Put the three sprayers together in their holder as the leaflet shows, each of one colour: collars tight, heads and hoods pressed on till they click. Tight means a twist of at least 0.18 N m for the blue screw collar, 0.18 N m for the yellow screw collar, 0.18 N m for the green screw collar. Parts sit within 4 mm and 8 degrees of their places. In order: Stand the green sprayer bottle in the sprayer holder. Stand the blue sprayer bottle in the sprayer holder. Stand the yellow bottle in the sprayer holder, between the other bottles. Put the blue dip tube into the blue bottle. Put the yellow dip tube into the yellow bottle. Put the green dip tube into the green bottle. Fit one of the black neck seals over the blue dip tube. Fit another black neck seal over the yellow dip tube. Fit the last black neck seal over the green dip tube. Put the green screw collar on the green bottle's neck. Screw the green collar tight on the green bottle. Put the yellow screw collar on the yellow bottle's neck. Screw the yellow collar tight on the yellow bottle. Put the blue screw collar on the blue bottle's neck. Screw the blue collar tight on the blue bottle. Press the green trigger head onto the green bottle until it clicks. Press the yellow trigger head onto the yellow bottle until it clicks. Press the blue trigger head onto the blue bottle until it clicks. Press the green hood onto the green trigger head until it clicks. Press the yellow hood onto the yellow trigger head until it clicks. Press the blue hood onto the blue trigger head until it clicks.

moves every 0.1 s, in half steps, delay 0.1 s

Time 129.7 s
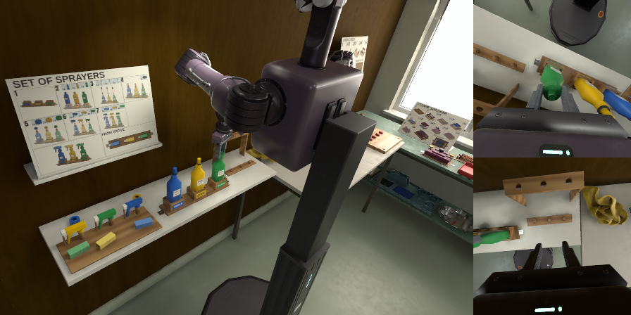C532 R547662567487598513571500570040e623563563 L504677530500600500430500428035e475564476

L499500499500608500500e504500504
L500500497500608500500e504500504
L500500497500608500500e500504503
L500500497500608500500e503504503
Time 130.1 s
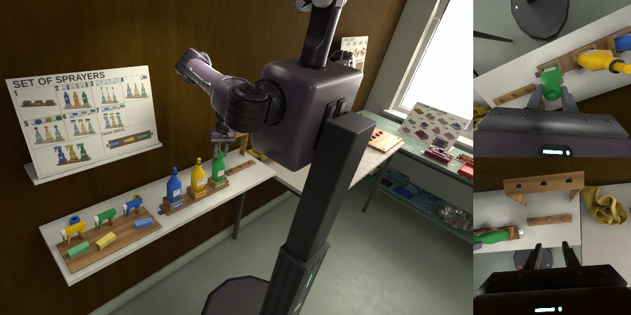C532 R547662567487598513571500570040e623563563 L504677530500600500400500492035e475564476

L498500496500608500500e503500503
L498500496500606500500e503502503
L500500497500604500500e499510501
L500500497500588500500
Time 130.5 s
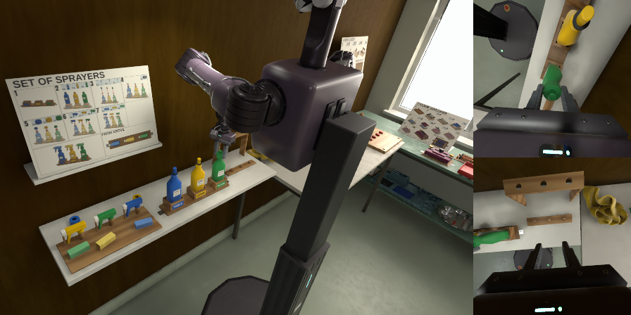C532 R547662567487598513571500570040e623563563 L504677530500600500432500574035e474565476

L500500497500564500500e504500504
L500500497500536500500
hold
hold
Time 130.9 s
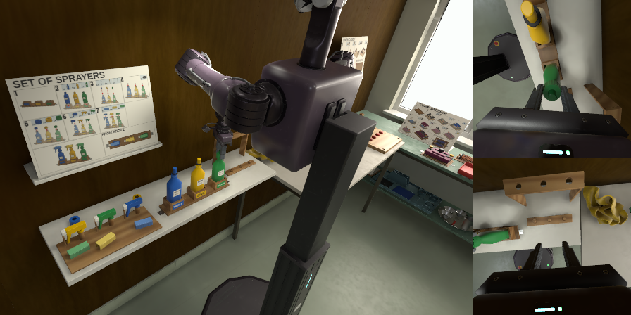C532 R547662567487598513571500570040e623563563 L504677530500600500458500591035e475564476

L498500496500500500511
hold
hold
hold
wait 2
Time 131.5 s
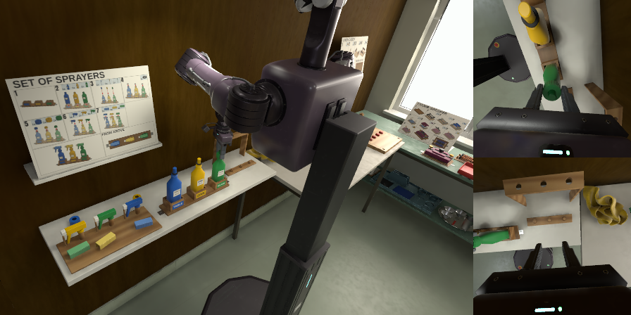C532 R547662567487598513571500570040e623564563 L504677530500600500458500591046e475564476

L503498497500496500500
L503498497500474500500
L500498497501450501500
L500498497501422501500
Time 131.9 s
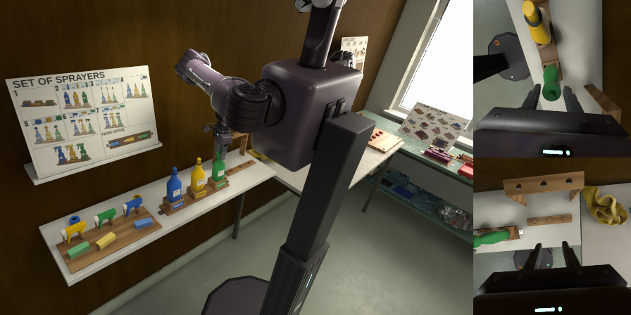C532 R547662567487598513571500570040e624563563 L504677530500600500441500581046e474566476

L498498496500402500500
L500500497500394500500
L500500497500392500500
L500498497500394500500
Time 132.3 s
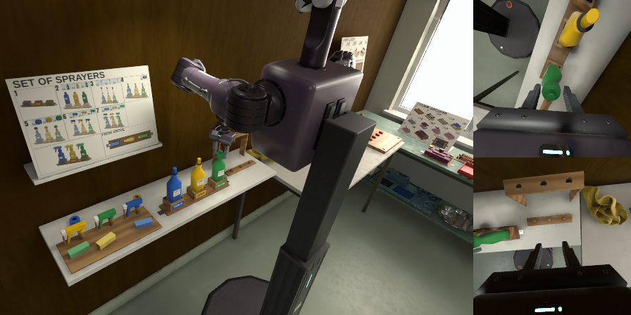C532 R547662567487598513571500570040e624563563 L504677530500600500401500516046e471574473

L500498497500394500500
L501500496500392500500
L501500496501392501500
L500498497501394501500
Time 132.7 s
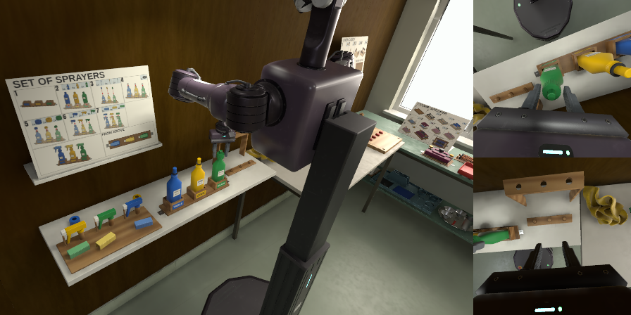C532 R547662567487598513571500570040e624564563 L504677530500600500420500439046e469581471

L500498497500392500500e504520498
L500498497500392500500e506506503
L501498499500394500500e504498504
L501500496500394500500e504500504
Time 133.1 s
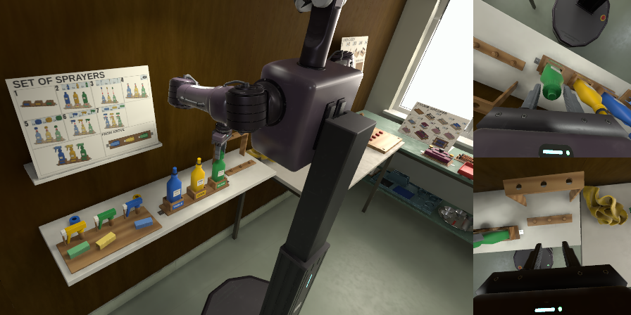C532 R547662567487598513571500570040e624563563 L504677530500600500480500402046e469583470

L501498496500392500500e504498504
L500498497500392500500e504498504
L500498497500392500500e504500504
L500498497500392500500e504498504
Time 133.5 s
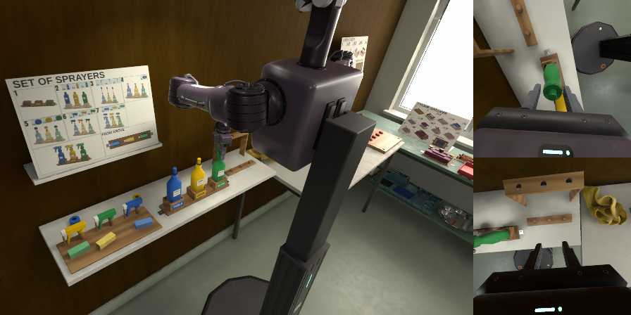C532 R547662567487598513571500570040e624563563 L504677530500600500566500425046e469583470

L500498497500392500500e503504500
L501498496500394500500e504500504
L501498496500396500500e504500504
L500498497500412500500e503496503
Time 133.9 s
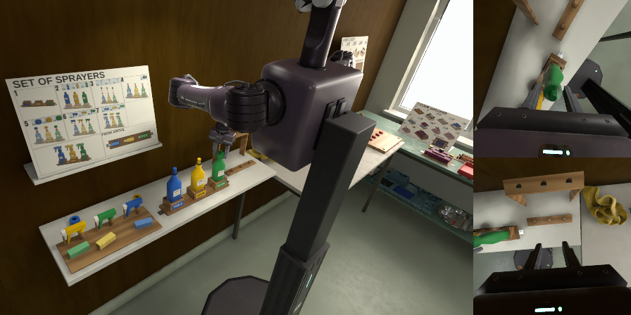C532 R547662567487598513571500570040e624563563 L504677530500600500599500486046e469583470

L498500496500436500479
L500498497500466500500
L501498496501488499500
hold
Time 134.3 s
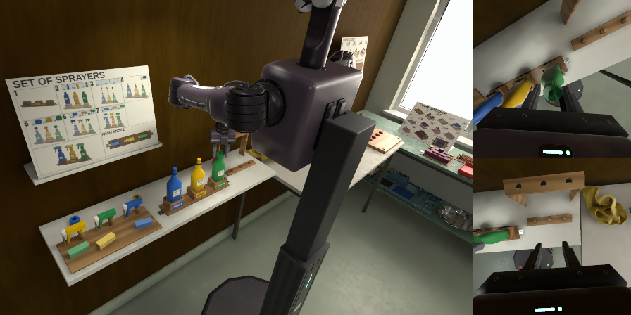C532 R547662567487598513571500570040e624563563 L504677530500600500597500526036e469584470

hold
L500500497
L500500497500506500500
L500500497500526500500
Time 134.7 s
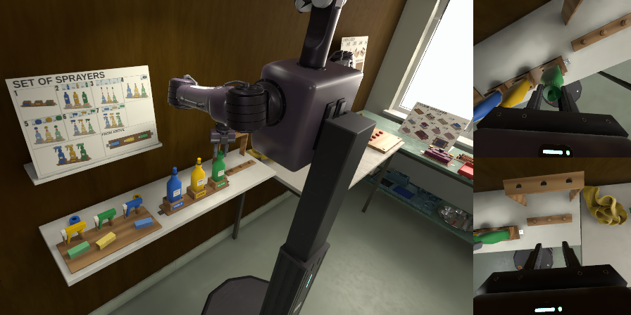C532 R547662567487598513571500570040e624563563 L504677530500600500597500526035e469584470

L500500497500550500500e505482507
L501500496500578500500
L501500496500598500500
L498500496500606500500e509468514
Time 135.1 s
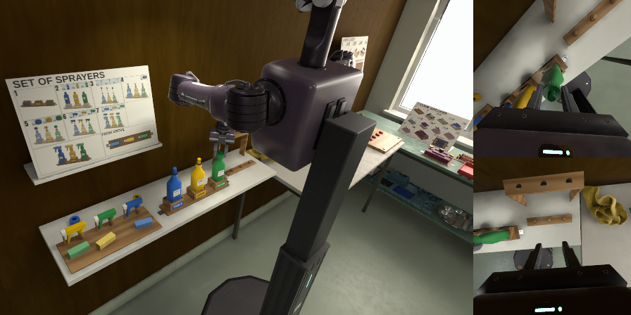C532 R547662567487598513571500570040e623563563 L504677530500600500598500480035e470579471

L498500496500606500500
L498500496500606500500
L500500497500608500500
L498500496500608500500e518464519
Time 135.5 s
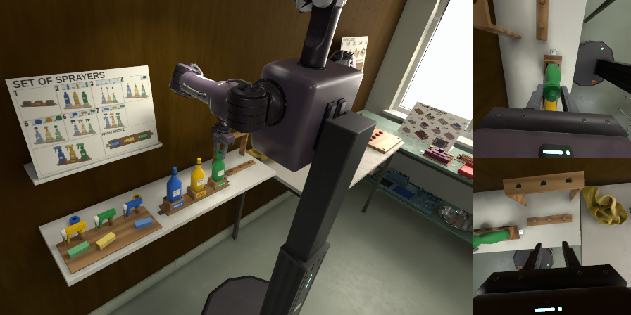C532 R547662567487598513571500570040e623563563 L504677530500600500553500415035e471572474

L498500496500608500500
L498500496501608501500
L498500496501608501500
L498500496500608500500e509498505
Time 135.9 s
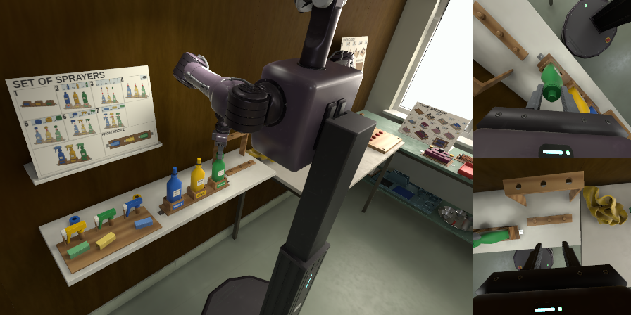C532 R547662567487598513571500570040e623563563 L504677530500600500474500403035e474564476

L500500497500606500500e503506503
L500500497501606501500e507502504
L500500497501608501500e507504504
L500500497500608500500e504502504
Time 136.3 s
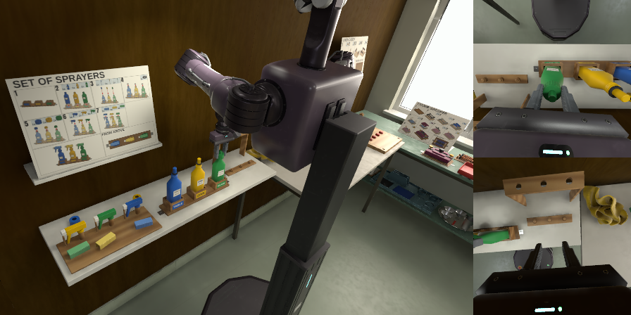C532 R547662567487598513571500570040e623563563 L504678530501600500408500462035e474565476

L500500497500608500500e509500505
L500500497501608501500e503504503
L500500497501608501500e499506501
L500500497500608500500e500506503
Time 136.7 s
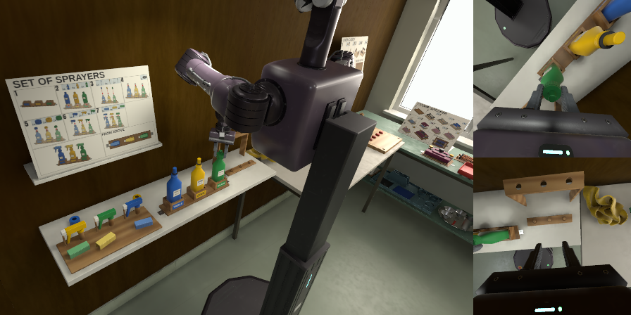C532 R547662567487598513571500570040e623563563 L504678530500600500405500532035e475565476

L500500497500604500500e504502504
L500500497501586501500e503502503
L500500497501566501500e503502503
L500500497500536500500
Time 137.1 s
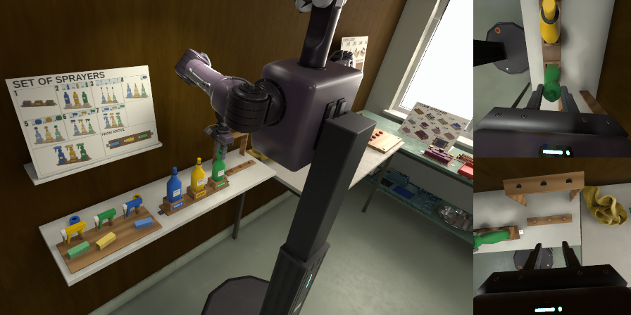C532 R547662567487598513571500570040e623563563 L504678530500600500449500586035e475565476

hold
hold
L500500497501500501511
hold
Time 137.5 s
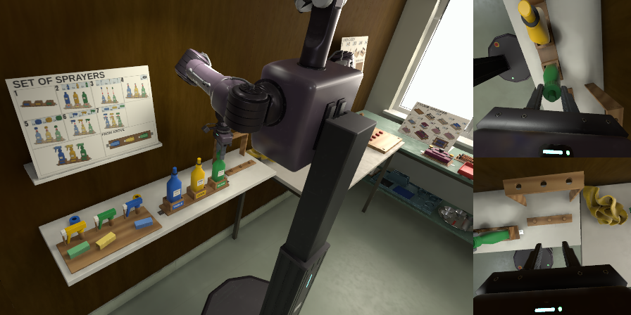C532 R547662567487598513571500570040e623563563 L504678530500600500458500591035e475564476

hold
L500500497500500500500
L500498497500496500500
L500498497500476500500
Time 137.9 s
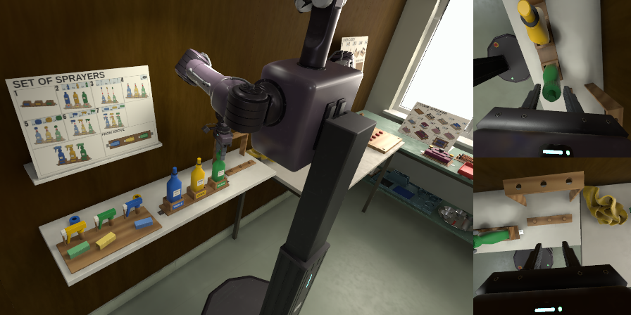C532 R547662567487598513571500570040e623563563 L504678530500600500458500591046e475565476

L500498497500450500500
L501498496500422500500
L498498496500402500500
L498500496500394500500
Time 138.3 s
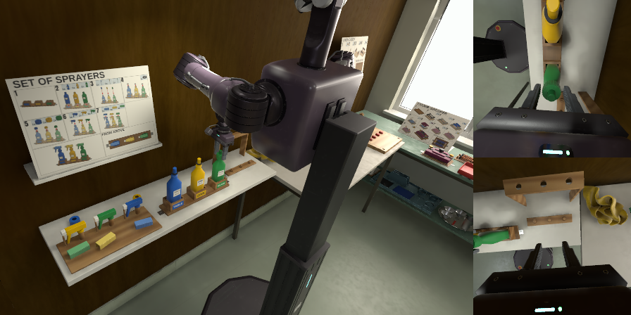C532 R547662567487598513571500570040e624563563 L504678530500600500416501554046e472570474

L500500497500394500500
L500498497500392500500
L501498496500392500500
L501500496500392500500
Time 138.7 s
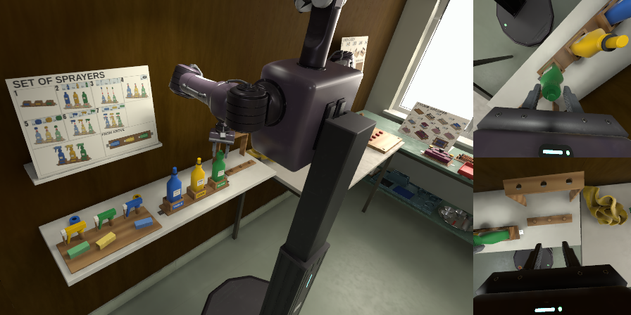C532 R547662567487598513571500570040e624563563 L504678530501600500401501486046e470578472

L500500497499394501500
L499498499499392501500
L500498497501392501500e501518496
L501498496501392501500e501506499
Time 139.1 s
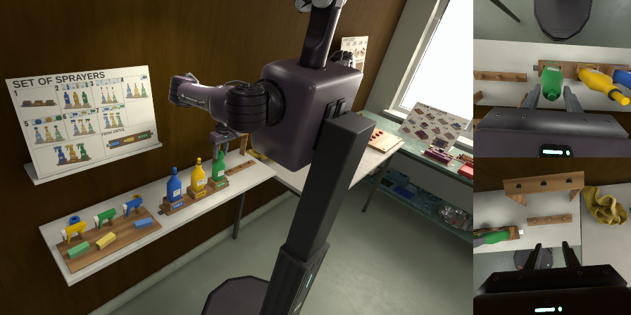C532 R547662567487598513571500570040e624563563 L504678530500600500443500418046e469584470

L501498496500394500500e504498504
L501500496500394500500
L500498497500392500500e504502504
L500498497500392500500e504498504
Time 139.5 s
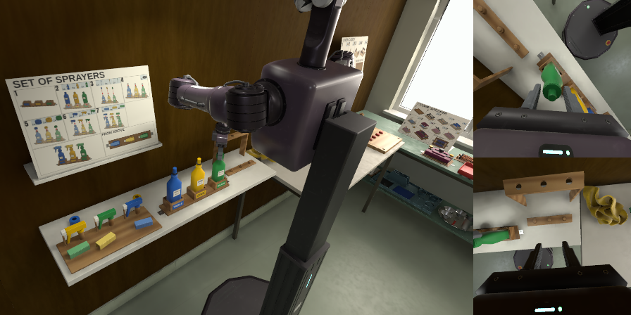C532 R547662567487598513571500570040e624563563 L504678530500600500530500405046e469585470

L500498497500392500500e504498504
L501500496500392500500e504498504
L500498497500392500500e504500504
L500498497500394500500e504498504
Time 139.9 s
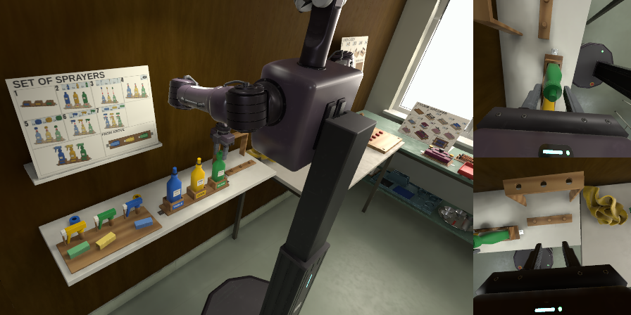C532 R547662567487598513571500570040e624563563 L504678530500600500585500448046e469584470

L500498497500396500500e504500504
L500498497500412500500e503496503
L501498496500434500479
L501498496500464500500
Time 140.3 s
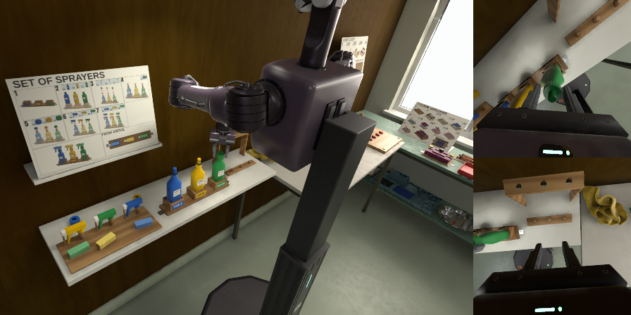C532 R547662567487598513571500570040e624563563 L504678530500600500599500516046e470584470

hold
hold
hold
hold
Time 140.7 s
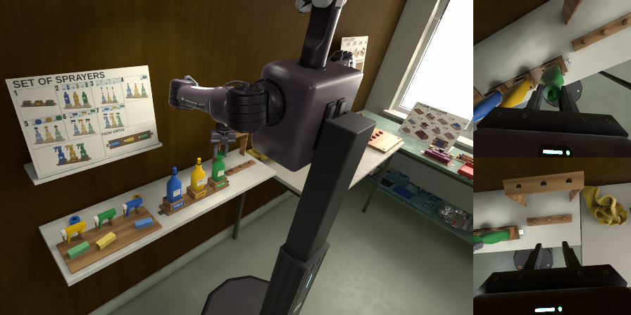C532 R547662567487598513571500570040e624563563 L504678530500600500597500526035e470585470

L500500497501504499500
L500500497501526499500
L500500497500550500500e503482506
L500500497500578500500
